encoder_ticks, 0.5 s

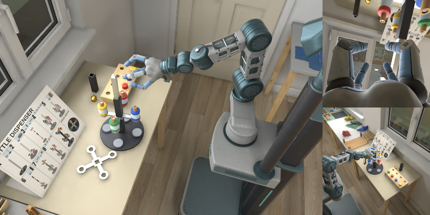R joints 81 -107 1 122 18 -6 -47, 594 -23 359, 89 11 -43, 13 87 48, 70, tips 0 -44 157, 45 0 158, 0 44 157, -45 0 158. Torso joints 583. Base. Camera 219 819 1281, 16 -60 -78, -96 -29 2
2969,826,2054,3440,2247,1985,1513,70,0,-44,157,45,0,158,0,44,157,-45,0,158,583,0,0,2048

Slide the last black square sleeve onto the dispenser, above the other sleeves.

2954,1047,2136,3320,2090,2009,1169,69,0,-44,157,46,0,157,0,44,157,-46,0,157,583,0,0,2048
